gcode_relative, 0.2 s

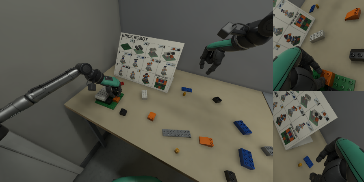R 488 -307 243, 0 -1 -100, 100 10 0, 15, tips 15 25 125, 15 68 125, 6 44 75, -10 40 67, -22 39 60. L 530 99 46, 1 -2 -100, -33 94 -2, 0, tips 15 -36 123, 16 -60 125, 6 -44 75, -10 -40 66, -21 -39 60. Base. Head -2 40. Camera 124 -3 484, 71 -3 -71, -4 -100 0

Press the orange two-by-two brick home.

T1 G91 G1 X0.0 Y0.0 Z0.0 A0.0 B0.0 C0.0 S15.7
T2 G91 G1 X-5.8 Y-3.1 Z15.5 A0.0 B0.0 C4.3 S21.3
T2 M100 (thumb) -0.1 13.3 0.8
T2 M100 (index) -0.5 -11.1 -0.1
